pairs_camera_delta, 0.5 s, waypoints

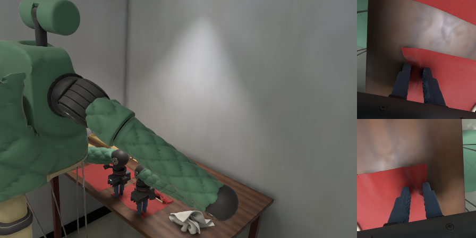R -176 440 1468, -9 93 35, -66 21 -72, 21. L -307 385 1578, -9 93 35, 66 -21 72, 21. Base. Camera 957, 9 -93 -35

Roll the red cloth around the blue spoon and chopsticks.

R: position x=+2 y=+0 z=+4 rotation rx=+0.0 ry=+0.1 rz=-0.1 grip=-9 | L: position x=+2 y=+1 z=+4 rotation rx=+0.0 ry=+0.1 rz=-0.5 grip=-9 | base forward=+0 left=+0 turn_left=+0.0
